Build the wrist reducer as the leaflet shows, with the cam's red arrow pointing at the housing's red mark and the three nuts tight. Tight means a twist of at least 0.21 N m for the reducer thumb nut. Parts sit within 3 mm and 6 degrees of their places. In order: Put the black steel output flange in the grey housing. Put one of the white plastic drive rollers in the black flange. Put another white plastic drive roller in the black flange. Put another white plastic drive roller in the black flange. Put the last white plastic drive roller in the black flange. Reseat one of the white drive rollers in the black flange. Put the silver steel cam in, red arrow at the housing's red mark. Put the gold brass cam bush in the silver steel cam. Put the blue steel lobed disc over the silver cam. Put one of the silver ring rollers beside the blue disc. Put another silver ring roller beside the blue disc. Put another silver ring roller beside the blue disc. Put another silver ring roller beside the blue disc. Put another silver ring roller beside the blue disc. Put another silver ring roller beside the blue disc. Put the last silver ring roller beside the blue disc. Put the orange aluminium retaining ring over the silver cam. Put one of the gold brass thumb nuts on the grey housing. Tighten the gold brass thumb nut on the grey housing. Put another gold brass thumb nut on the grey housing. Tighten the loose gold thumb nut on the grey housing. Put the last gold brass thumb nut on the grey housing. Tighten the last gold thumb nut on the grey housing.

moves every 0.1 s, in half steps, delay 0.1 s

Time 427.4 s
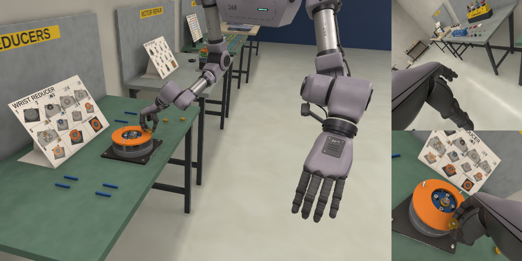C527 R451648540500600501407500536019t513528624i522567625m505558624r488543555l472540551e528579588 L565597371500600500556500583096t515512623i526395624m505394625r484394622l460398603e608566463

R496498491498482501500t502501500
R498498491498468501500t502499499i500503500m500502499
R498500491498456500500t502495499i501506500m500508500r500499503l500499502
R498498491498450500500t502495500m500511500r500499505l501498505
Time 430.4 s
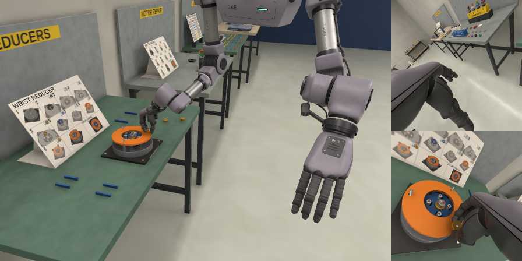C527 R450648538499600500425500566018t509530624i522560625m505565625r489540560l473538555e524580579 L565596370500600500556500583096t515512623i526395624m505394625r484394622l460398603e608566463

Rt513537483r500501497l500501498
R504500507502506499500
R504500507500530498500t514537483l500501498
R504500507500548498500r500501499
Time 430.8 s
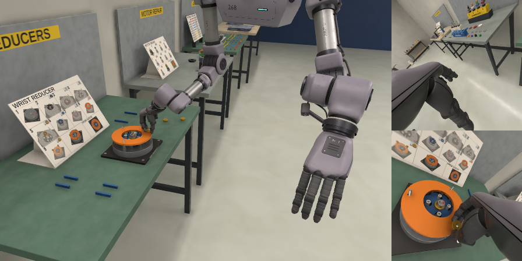C527 R450648538499600500431500573018t510530624i522560625m505565625r488541557l472539552e523581577 L565596370500600500556500583096t515512623i526395624m505394625r484394622l460398603e608566463

R504500507502538499500
Rt515538482r500502499l500501499
Rt505534483i499483493m500476488
Rt501532485m500475488
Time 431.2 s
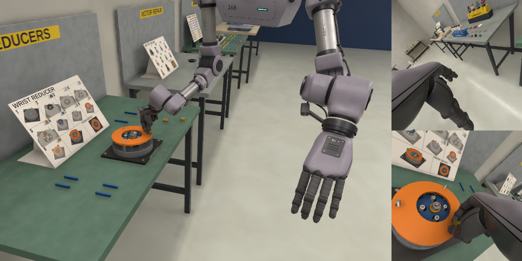C527 R449648538499600500444499583000t526549618i521556624m505562625r488543556l472540551e519581574 L564596370500600500556500583096t515512623i526395624m505394625r484394622l460398603e608566463

Rt496517491i499484494m500482492
Rt495509496i499491496m500488494r500499502l500499502
R514502501500498498500t493490503i500504500m500499498r500499505l501497505
Rt492476506i501513501m500507500r500497508l500499506
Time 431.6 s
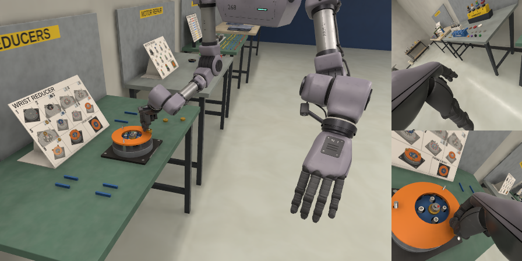C527 R449647538499600501444499583000t526549618i521557624m505562625r488542558l472539553e519581574 L564596370500600500556500583096t515512623i526395624m505394625r484394622l460398603e608566463

R514502501500494498500t491473507i501513501m500508500r500499506l501498506
R514502501499480498500t489468507m500508501r500499505l500499504
R516508500499462496500t487467506m500503500r500499503
R514510503500432498500t486472502l500500501
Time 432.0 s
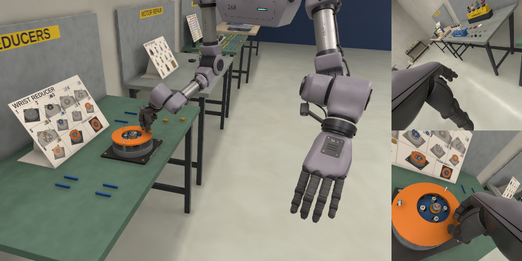C527 R451648538500600500433500574034t517521625i523570625m505571625r489541565l473537559e523581577 L565596370500600500556500583096t515512623i526395624m505394625r484394622l460398603e608566463

R501502502500408500500t495496500
R500498502500414500500t501508500
R500498500500432502500t504512500
R500498498498460501500
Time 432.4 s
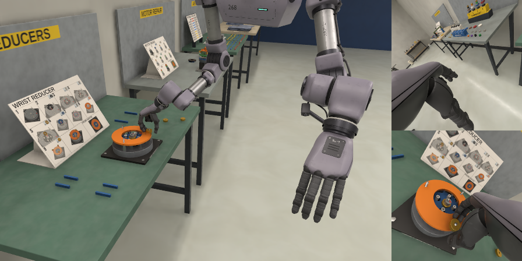C527 R451648539500600501404500529037t513518625i523570625m505570625r489540566l473537559e528579587 L565596370500600500556500583096t515512623i526395624m505394625r484394622l460398603e608566463

hold
hold
hold
Rt500501500i500499500m500499500
R500500500500502500500t500504500i500496500m500496500
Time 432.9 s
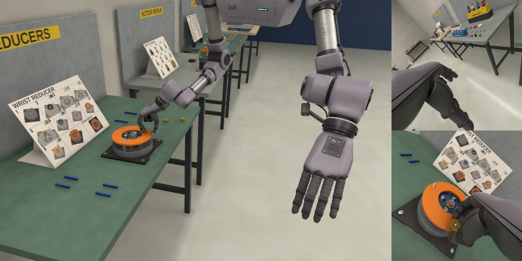C527 R451648539500600500402500518032t515523624i523570625m505570625r489540566l473537559e529578592 L565596370500600500556500583096t515512623i526395624m505394625r484394622l460398603e608566463

Rt500504500
R498500500500504500500t500505500i500496500m500496500
R500500500500506500500t500505500i500496500m500496500
R500500500500510500500t500499500i500496500m500496500
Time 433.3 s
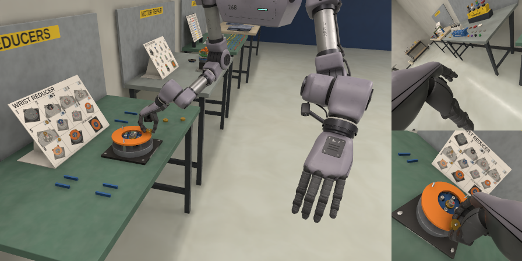C527 R451648539500600500402500521023t515527625i522565625m505565625r489540566l473537559e529578591 L565596370500600500556500583096t515512623i526395624m505394625r484394622l460398603e608566463

R500500500500528500500i500501500m500498500
R500500500500546500500t501515496i500494498m500494498r500500499l500500499
R500500500500558500500t503530489i499487495m500488494r500500497l500500498
R500500500500564500500t505539482i498481493m500482491l500500497
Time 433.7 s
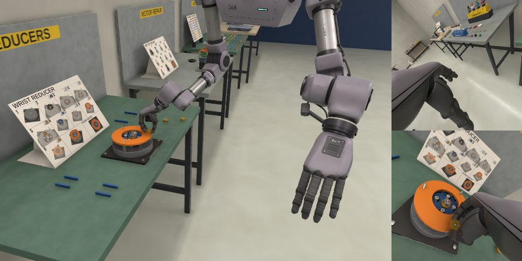C527 R451648539500600500410500544021t515529624i522564625m505564625r489540565l473537559e528579587 L565596370500600500556500583096t515512623i526395624m505394625r484394622l460398603e608566463

R498500500502562500500t506537483r500500497
R500500502502556499500m500482491r500500497l500500498
R501500502502534499500t511536483l500500498
Rt513536483i498482493r500500497l500500498
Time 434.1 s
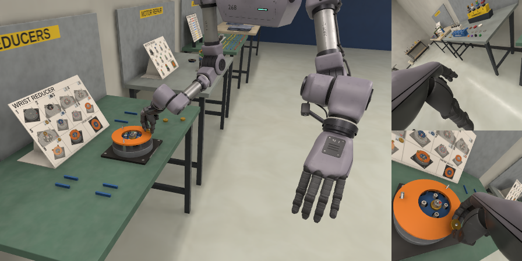C527 R451648539500600500438499578017t509531623i522563625m505563624r489540561l473537556e522581576 L565596370500600500556500583096t515512623i526395624m505394625r484394622l460398603e608566463

R500498500500502500500
Rr500501497l500501498
R498500500500506500500
R498500500500528500500
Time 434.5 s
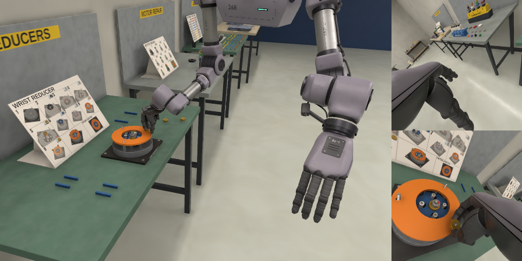C527 R451648539500600501440499580017t510531623i522563625m505562624r488541558l473538553e521581576 L565596370500600500556500583096t515512623i526395624m505394625r484394622l460398603e608566463

R498498500500548500500t514536483i498481493m500484493r500501499l500501498
R496498499500538500500
hold
Rt516536483r500501499l500501499
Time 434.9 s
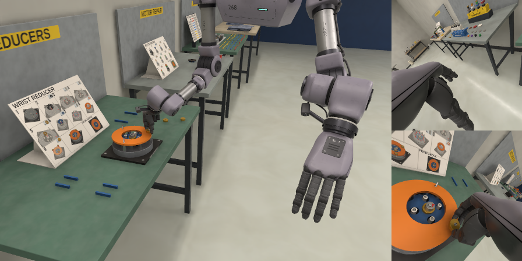C527 R452648539500600501459499591016t509531623i522564625m505560624r488542557l472539551e517581572 L565596370500600500556500583096t515512623i526395624m505394625r484394622l460398603e608566463

hold
R495498497500506500500t516536482i498480492m500488494r500501499
R493498496500528500500
R492498498500548502500
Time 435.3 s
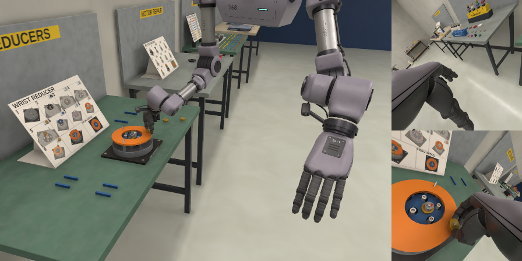C527 R452648539501600501467499594014t511532623i522565625m505557622r488543556l472540551e516581571 L565596370500600500556500583096t515512623i526395624m505394625r484394622l460398603e608566463

R488498497500538502500t516535482i498478491m500492496
hold
Rt515534483i498477491m500496499
Rm500499500
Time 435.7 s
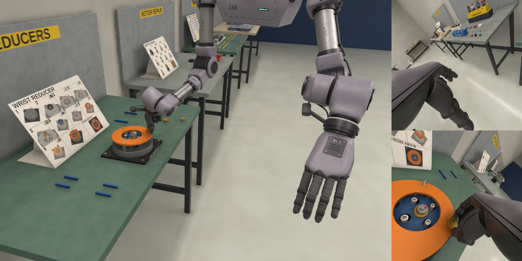C527 R453648539501600501483499598010t512534622i522565625m505553620r488543556l472540551e513581568 L565596370500600500556500583096t515512623i526395624m505394625r484394622l460398603e608566463

Rt512526490i498482494
Rt505509497i499494498
R482498498497500503500t500499500i500501500
R482498498497498503500m500501500
R484496498500494502500t501500500i500501500
R484496496500482502500t502500500i500501500m500502500
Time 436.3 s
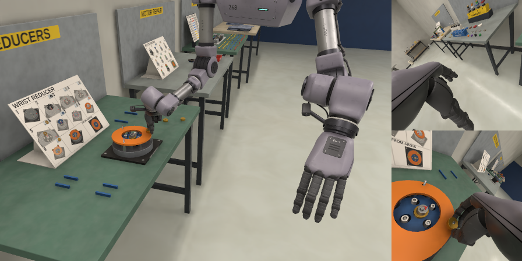C527 R453648539501600501482499598012t510532623i522566625m505553621r488543556l472540551e513581569 L565596370500600500556500583096t515512623i526395624m505394625r484394622l460398603e608566463

R484498496498466501500t502498500i500503500m500504500
R484498496498444501500t503493500i501507500m500513502r500499503l500499502
R484498496498424501500t504491501i501508501m500517504r500499505l501498505
R484496496497416503500t503494501i501508501m500521505r500499505l501498507
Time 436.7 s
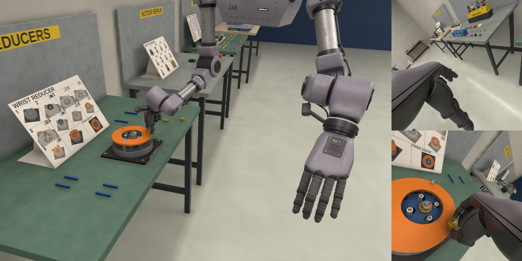C527 R453648539501600501459500591017t512529623i522568625m505555620r488543556l472540551e518581572 L565596370500600500556500583096t515512623i526395624m505394625r484394622l460398603e608566463

R495498497500418502500t501498501i500502500m500513503r500499506
R504502501500432500500i500498500m500502502r500499505l500500504
R504502501500448500500i500496500m500496501r500499504l500500502
R500500500500472502500i500496500m500495500
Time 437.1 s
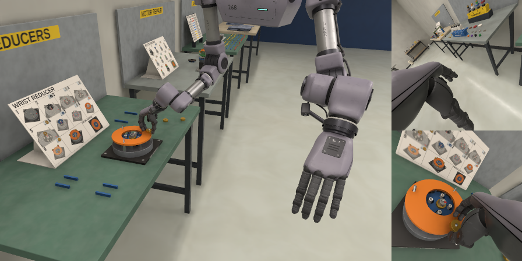C527 R451648539500600501413500550035t515524624i523574625m505574626r489541564l473538559e527579584 L565596370500600500556500583096t515512623i526395624m505394625r484394622l460398603e608566463

Ri500497500r500499501
R500500500498498500500
Rr500500501
hold
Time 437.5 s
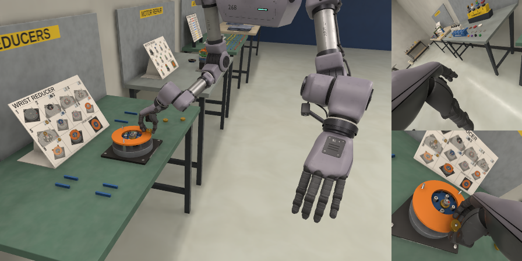C527 R451648539500600500409500542032t515524624i523570626m505570626r489540566l473538559e528579586 L565596370500600500556500583096t515512623i526395624m505394625r484394622l460398603e608566463

Ri500498500m500498500
R500500500500502500500t500504500i499494500m500494500
hold
R500500500500502500500t500504500i499494500m500494500
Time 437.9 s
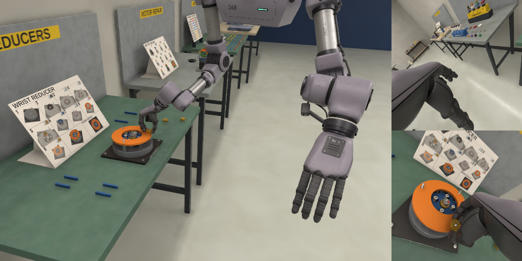C527 R451648539500600500410500543024t515526624i522566626m505566626r489540566l473538559e528579586 L565596370500600500556500583096t515512623i526395624m505394625r484394622l460398603e608566463

R500500500500504500500t500504500i499494499m500494499
R500500500500506500500t501505499i500496499m500496499
R502500500500510500500t502520494i499490497m500490496r500500497l500500498
R502500499500520500500t504533486i499484494m500484492
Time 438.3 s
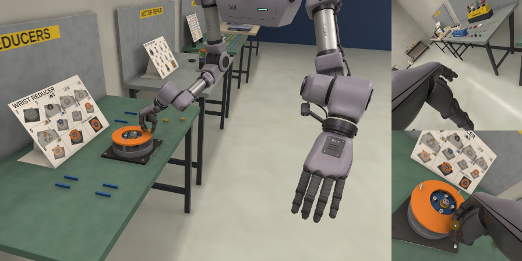C527 R451648539500600500411500546021t515527624i522563626m505564626r489540566l473538559e527579585 L565596370500600500556500583096t515512623i526395624m505394625r484394622l460398603e608566463

R500500500500532500500t505537483i498481492m500482490r500500497l500500497
R500500500500538500500t506537484i498479492m500480490r500500497
R500500500500538500500r500500497l500500498
R501500502500524498500t509536483r500500497l500500498
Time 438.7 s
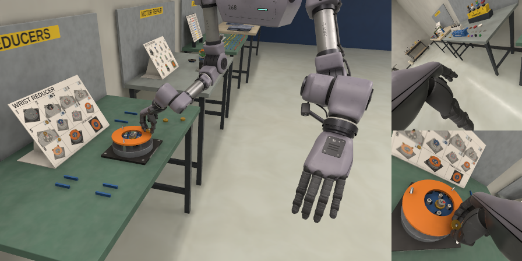C527 R451648538499600500427500568018t510530624i522562625m505563625r489540561l473538556e524580579 L565596370500600500556500583096t515512623i526395624m505394625r484394622l460398603e608566463

Rt511537483r500500497l500500498
hold
Rt512537483r500501497l500501498
R502500500500504500500
